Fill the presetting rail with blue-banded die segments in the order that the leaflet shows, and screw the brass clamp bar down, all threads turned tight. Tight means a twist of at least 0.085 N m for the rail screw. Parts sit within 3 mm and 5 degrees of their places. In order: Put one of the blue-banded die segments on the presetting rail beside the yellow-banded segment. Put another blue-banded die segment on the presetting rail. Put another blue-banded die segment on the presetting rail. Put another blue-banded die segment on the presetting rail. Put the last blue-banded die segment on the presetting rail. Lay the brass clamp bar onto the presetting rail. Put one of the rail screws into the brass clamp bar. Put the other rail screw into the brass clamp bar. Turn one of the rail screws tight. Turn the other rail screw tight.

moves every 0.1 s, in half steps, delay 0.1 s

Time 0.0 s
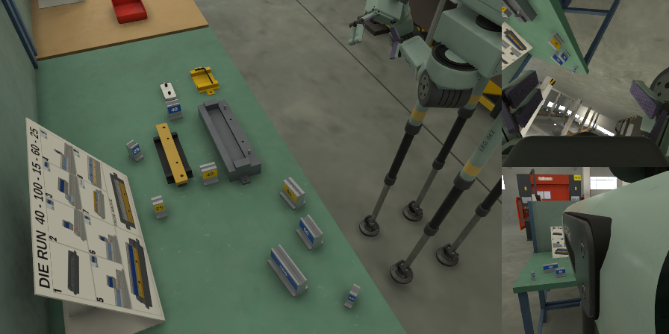C548 R584648482479563425590542510120e635685559

hold
B502498500
B507494500
B515487500
B522481499
B528475499
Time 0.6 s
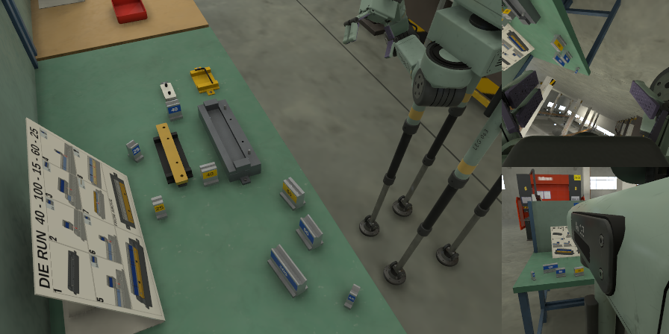C548 R579648484478563425590543510120e631685560

B534470499
B540465499
B543462499
B545460499
B545460499
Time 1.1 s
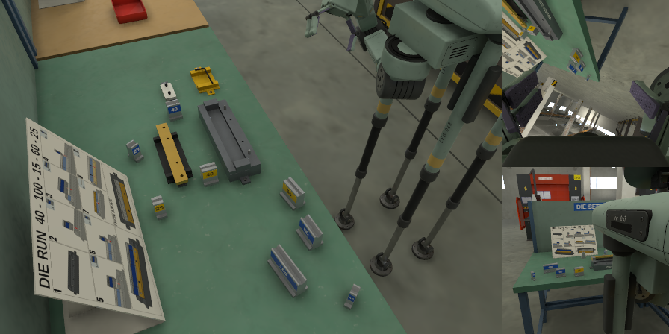C548 R556648492478563425590542510120e607685569

B547459499
B546459499
B544461499
B540465499
B536469500
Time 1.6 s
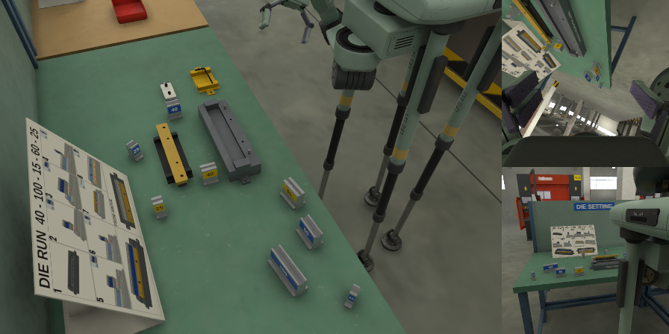C548 R522648504478563425590542509120e577685579

B530474500
B524479499
B517485499
B510491500
hold
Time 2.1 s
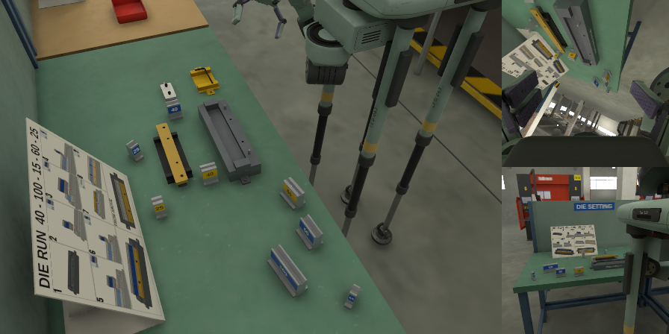C548 R506648510478563425590542509120e558685586

hold
hold
hold
hold
R486504494508494512460
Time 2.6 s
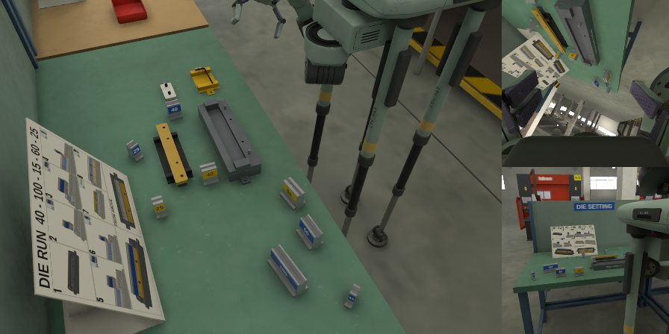C548 R505648510478563425590542509120e557685586

R471510486516488525460
R451518477526480538460
R438522473536474550460
R431524471541470553460
R426526470544468549460e424478491
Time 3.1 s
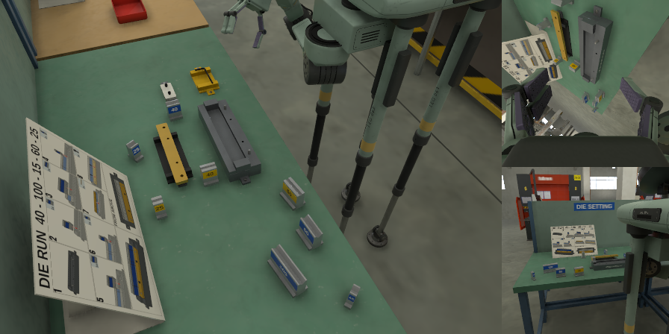C548 R493652504469569435569564535093e545684586

R428526469547466544460e428472490
R428526467551464543466
R426528468551460539500
R426530470550460533500e434466480
R428530469550460529500e454446487
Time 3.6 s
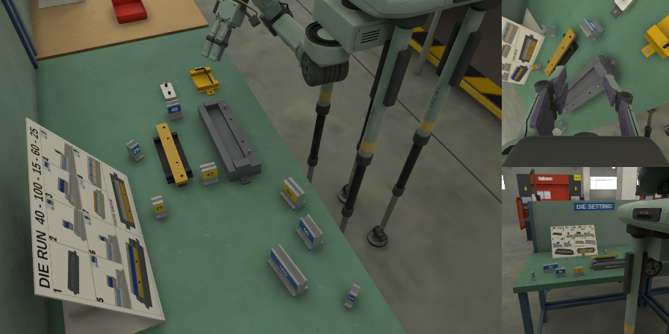C548 R474659495459579455523557579048e524677581

R426532468552456526500e455438482
R426534468550454521500e441450470
R426536470548454515500e435462465
R433538472543458510500
R441536476536464508500
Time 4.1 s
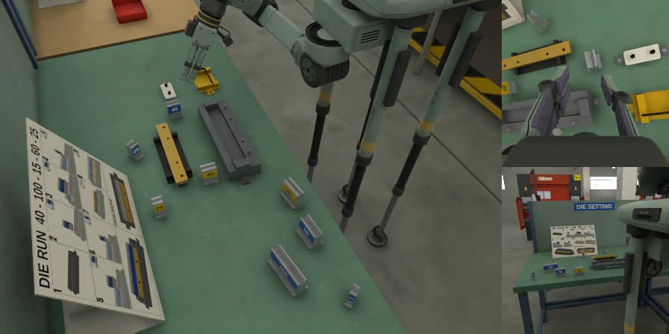C548 R455668487457587475478517596046e509665575

R457534482526474505500
R474528489516484504500
R488516495
hold
R500500500500500500500
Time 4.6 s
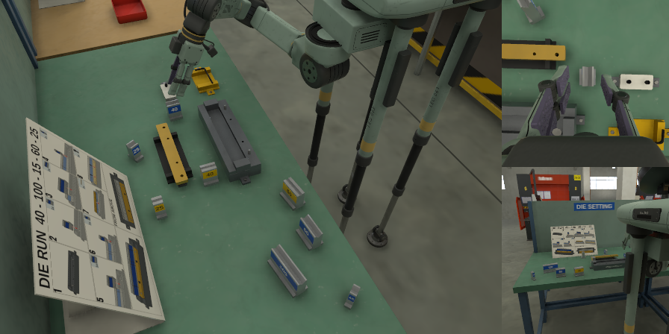C548 R446675483458589482461500592046e500663569

hold
R498504501
R501520504
R502538508
R500540508502502499500e511520509
R500534506e508514506
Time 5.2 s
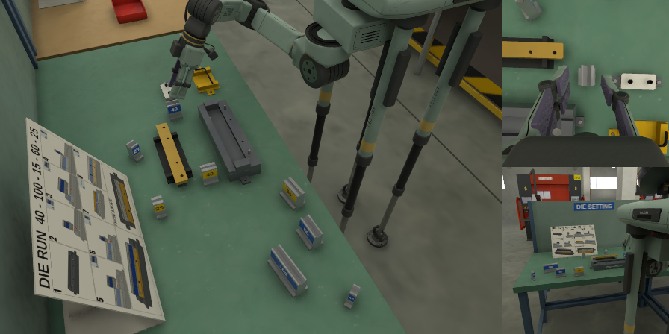C548 R446678483458589482461500592046e501666570

R499520502e506508505
hold
R500500500
hold
R500502500
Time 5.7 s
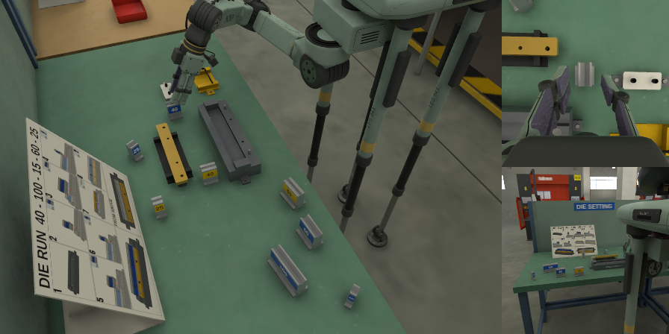C548 R446684484458589483461499592046e502668570

R497518497498500499500
R494534495
R493538496
R495530497500498500500
R498516499
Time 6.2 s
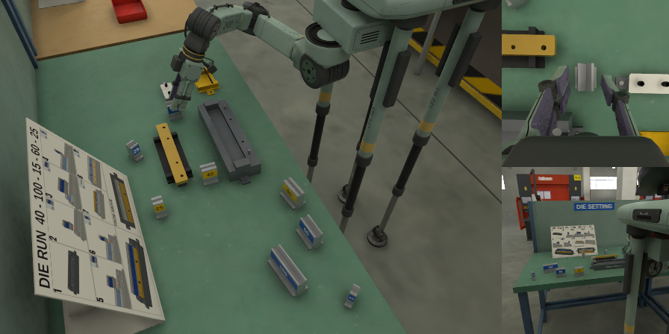C548 R445690484459589482461501592046e502672570

hold
hold
R500500500500500500467
hold
hold
hold
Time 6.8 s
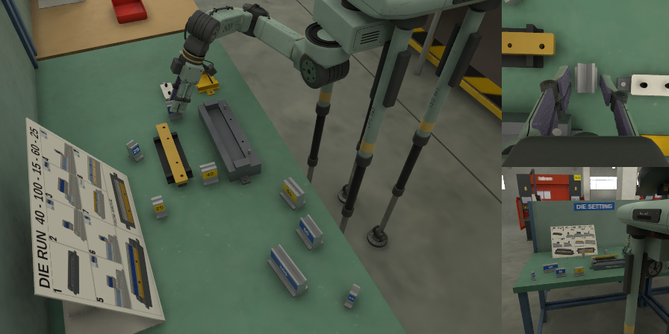C548 R445692483459589482461501592039e503673571

hold
hold
hold
hold
hold
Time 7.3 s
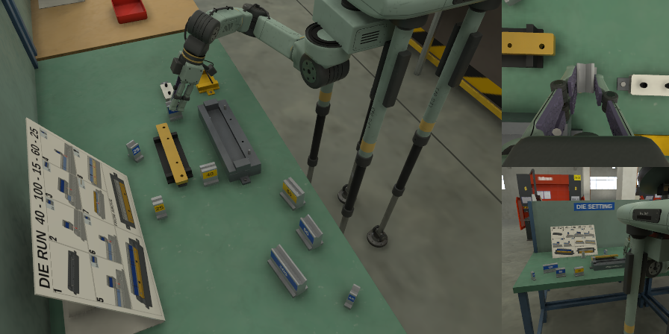C548 R445692483459589482461501592023e503673571

hold
R501480498
R506458492500494500500
R522448477498476501500e492474494
R537448458496460501500
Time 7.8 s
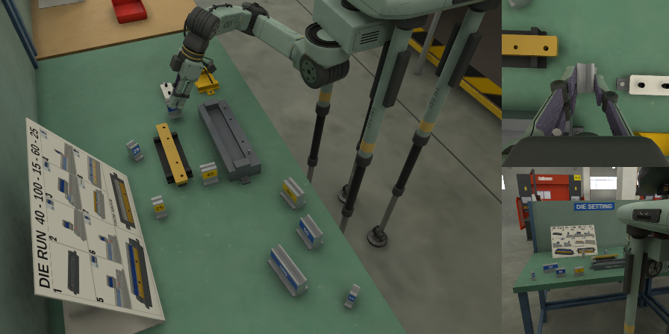C548 R445688483460590481459501591023e501671570

R547454446496450499500
R552462443498446499500
R552468443498444499500
R552470443497446497500e467500472
R553474440497444497500e463498467
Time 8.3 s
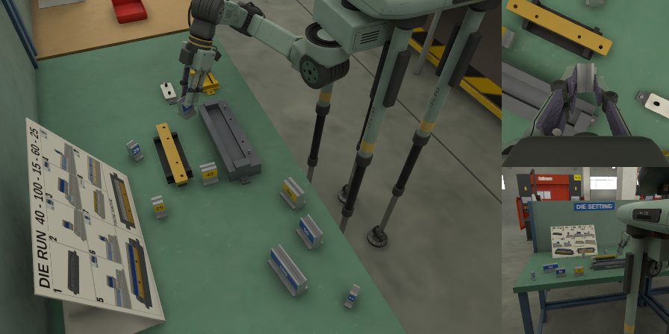C548 R458677469473589464423503564023e496670565

R555476440497444497500e459498460
R556478442497444497500e456500457
R552478443497446497500e454498451
R556482442499444496500e451498442
R552484443499446496500e452496437
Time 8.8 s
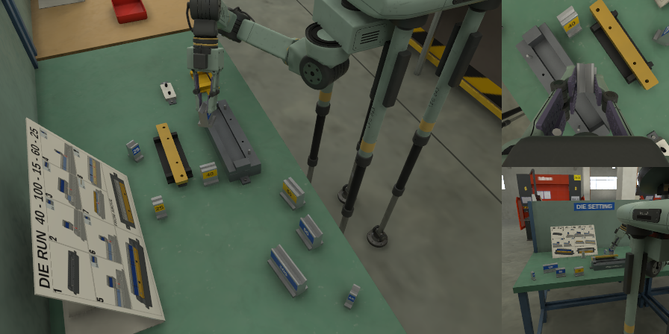C548 R473671454498589454402507518023e485669554

R554488442499446496500e453498433
R549492446499450496500e457498432
R543500454501456498500e465500439
R535508462499468498500e476502453
R522516475499480498500
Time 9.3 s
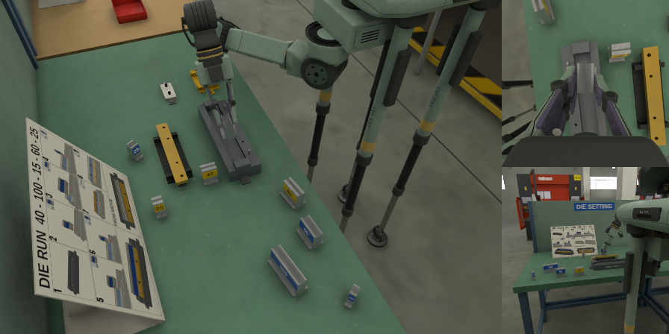C548 R486669439522589460405511471023e474668536

R511520486
R503512495
hold
hold
R503512491
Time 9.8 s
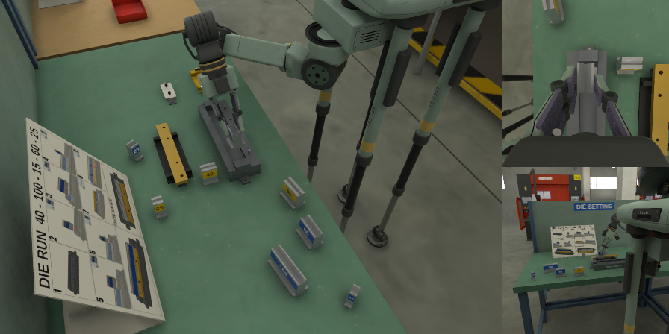C548 R489673436526589462408511462023e472671532

R507524481501502502500
R506524484
R502518491
R503520495
R501522498
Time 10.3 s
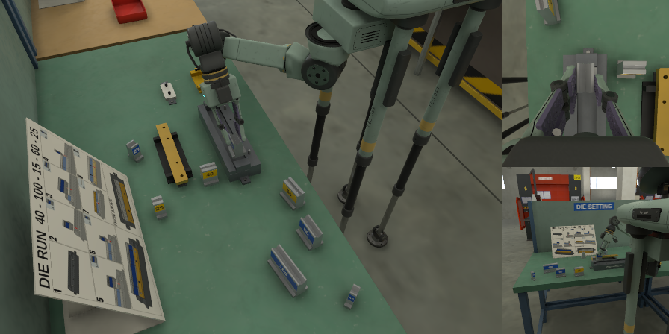C548 R490677433525589463408511463023e471673531

R499514498499500502500
R498506499499500504500
R500504500498500507500
R502504501495502512500e505498511
R504506501495502512500
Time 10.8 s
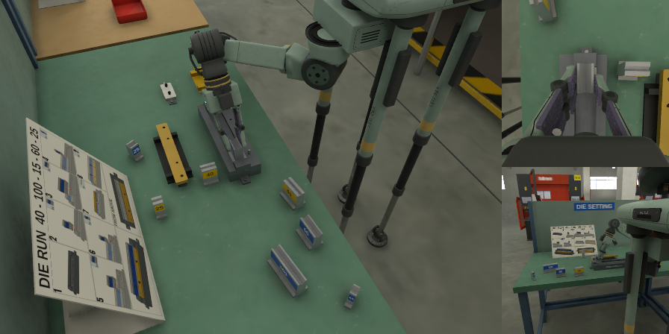C548 R491682432523590462408508463023e472676531

R504506501497500509500
R502508501497500505500
R502506499
R500502500
hold
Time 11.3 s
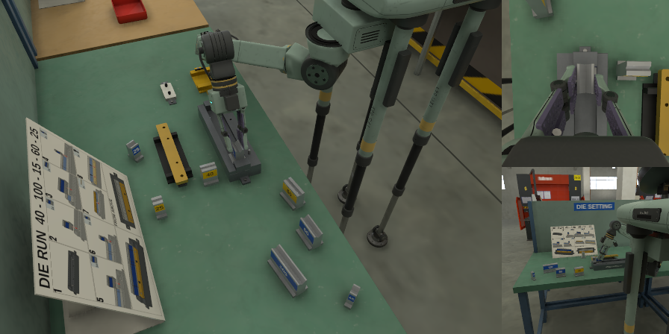C548 R492684432516590459407500463023e473677533

hold
hold
R500498500
hold
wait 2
R500502500500500500513
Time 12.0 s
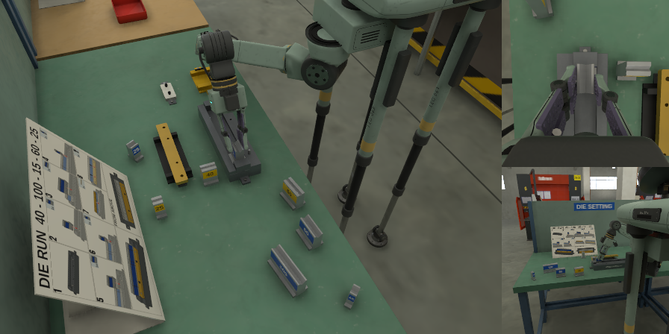C548 R492684432516590459407500463023e473677533

hold
hold
hold
R500498500
R499484504
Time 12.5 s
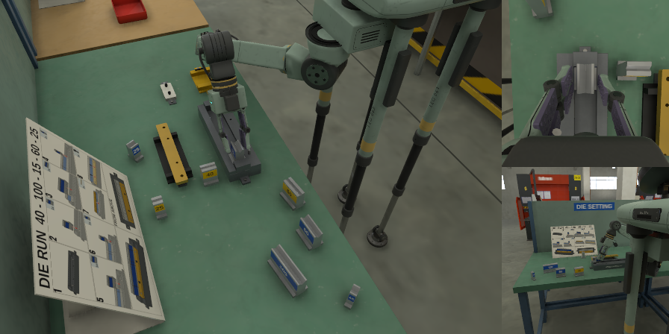C548 R492684432516590459407500463037e473677533

R498462507500500500509
R506448486500498500500
R516446449500496500500
R527460415498494499500e471448423
R532478399496492499500e474456407
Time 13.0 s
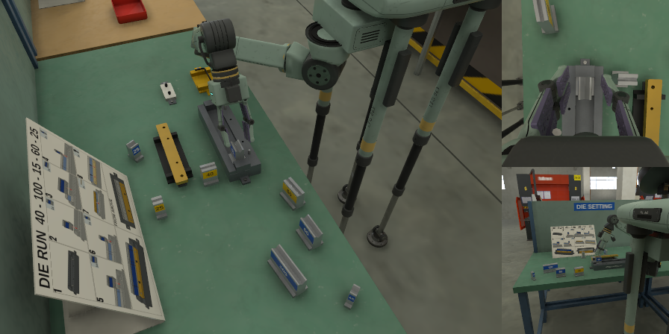C548 R494673426517590459408500462045e470669527

R536492389496492499500e478466400
R538498382496492499500e484472390
R538502384496492499500e491478392
R538504384496494499500e498480394
R535508387496494499500e505486396
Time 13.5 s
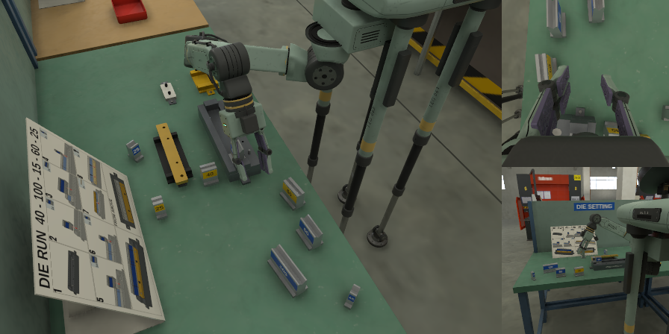C548 R504672396521589459411500454046e465659500

R537510385496492499500e510492395
R537512385496492499500e516494399
R535516387496494499500e521498404
R534518396496494499500e525504409
R529522410496496499500e525506424
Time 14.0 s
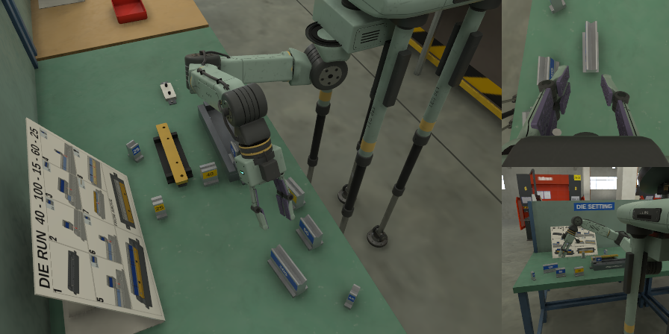C548 R515674365525587459414500448046e470656471

R524524432496498499500e519510446
R513526459e512510469
R506518477498498501500e505508488
hold
hold
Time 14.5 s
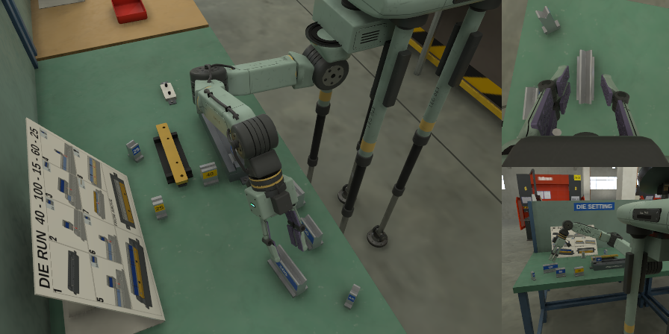C548 R520679352527587458416500446046e475658458

hold
R501520498499502498500
R503540495499504498500
R504550493
R505550490
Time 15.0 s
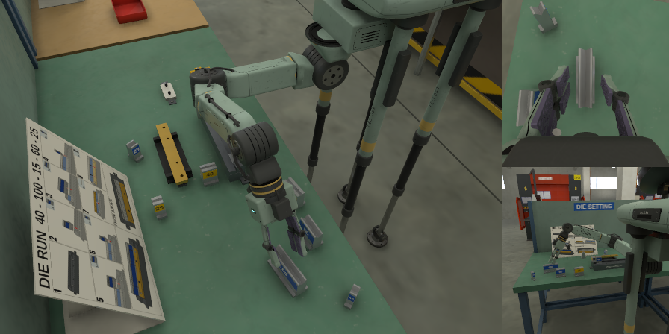C548 R520685351527586457415500447046e474661458

R505540490
R504530493
Re500498500
R502504499
hold
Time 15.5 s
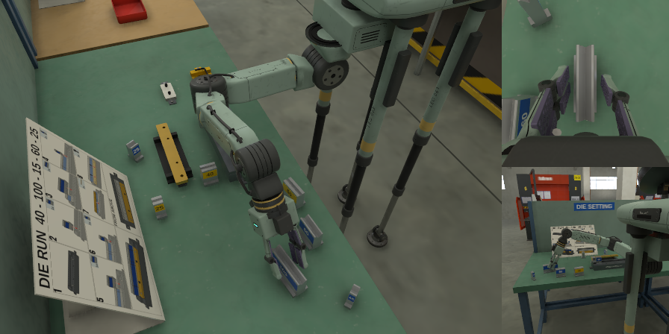C548 R521693350527586457415500448046e474665457

R500500500500500500467
hold
hold
hold
hold
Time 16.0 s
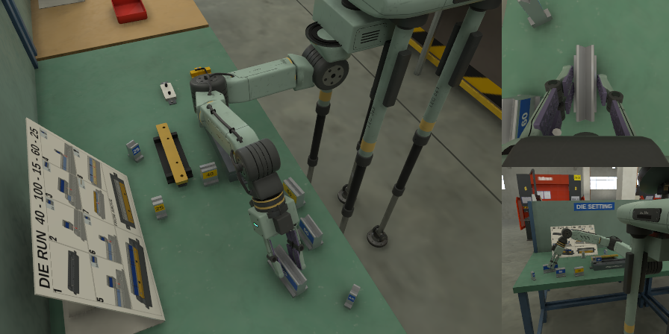C548 R521693350527586457415500448030e474665457

hold
hold
hold
hold
hold
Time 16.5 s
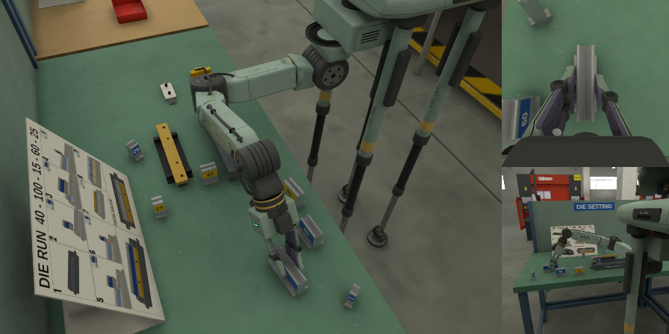C548 R521693350527586457415500447023e474665457

R497476505
R494452514
R485430546499502498500
R473424583499506498500e474476573
R463434605499506498500e469484593
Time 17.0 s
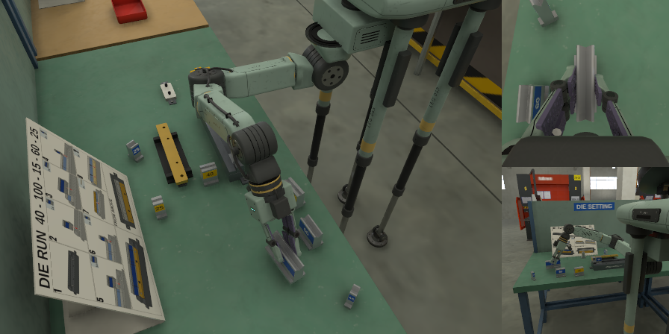C548 R519684356527587458414501448023e473662460

R459448615501504496500e472490602
R460460616501504496500e476500609
R460464616501506496500e483510605
R460466618501506496500e490516605
R458470619501506496500e497516607
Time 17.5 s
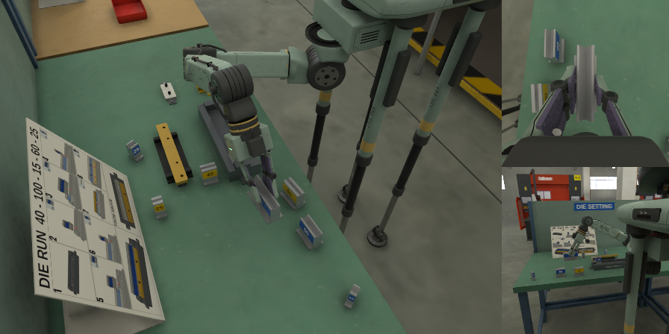C548 R507673387527586457412504453023e466661487

R458472619501506498500e504516610
R458474619501506498500e511516605
R458476619501506496500e518518601
R458480619501506496500e524522601
R457482621501506496500e529526598
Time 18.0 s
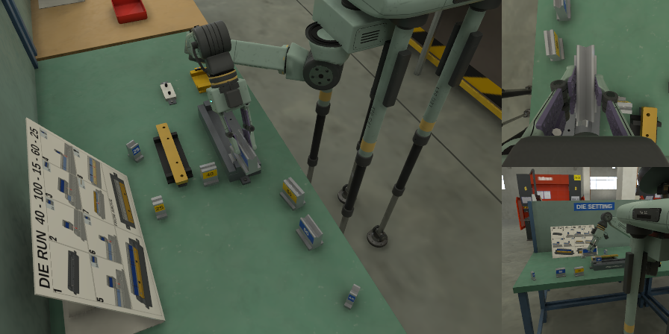C548 R496668418527586456409507458023e467666516

R458486623501506496500
R458492619501506496500e547514603
R462504610
R476528572501504498500e541522567
R492554528e525538536
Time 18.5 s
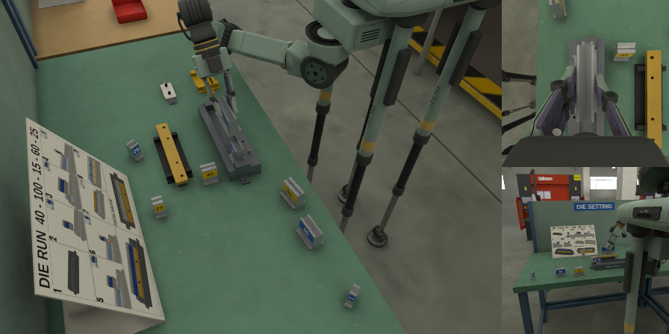C548 R484668449527586456408510463023e477673542

R499552498e512534513
R503536495
R503516497
hold
hold
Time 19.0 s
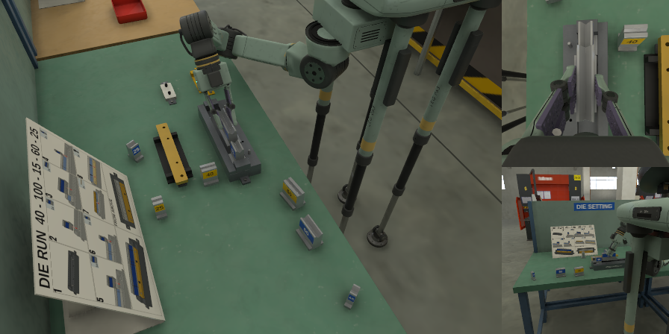C548 R485679448527586456407510464023e481681547

hold
hold
R499498498
R502504493
R502510493
R501510496
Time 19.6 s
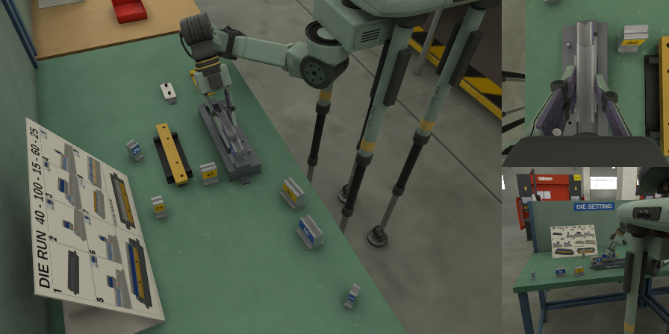C548 R485681447527586456407510464023e480681546

R498504499
R498500499499500502500
R500500500498500507500
R502502501495500512500
R505502503495500512500
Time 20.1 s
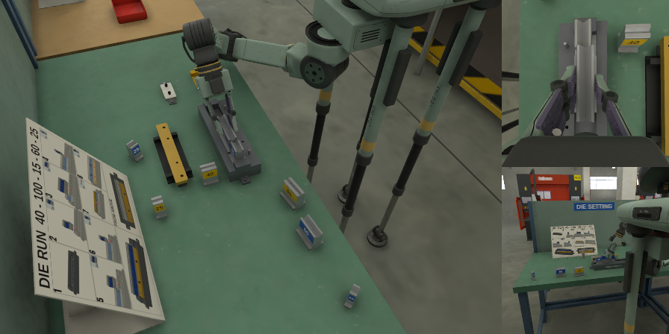C548 R485683447524586455407507463023e481683546

R505502503497500509500
R505502503497500505500
R502502501
hold
hold
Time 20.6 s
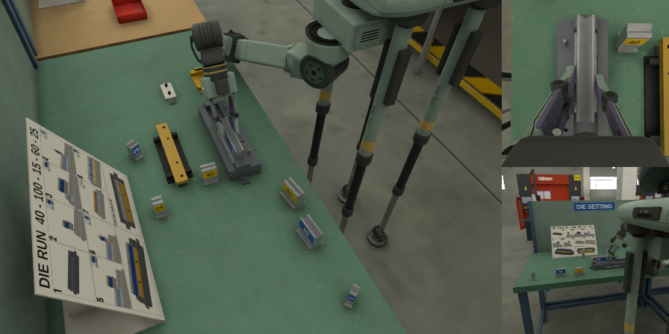C548 R486685447519586453407500463023e483686548

R501494502
hold
hold
hold
R500500500500500500513
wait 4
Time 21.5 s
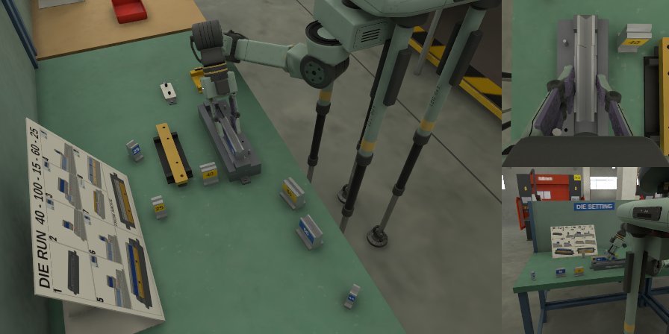C548 R486685447519586453407500463034e483686548

hold
R501492502
R498470507
R501452502501506496509
R516446476506520486500
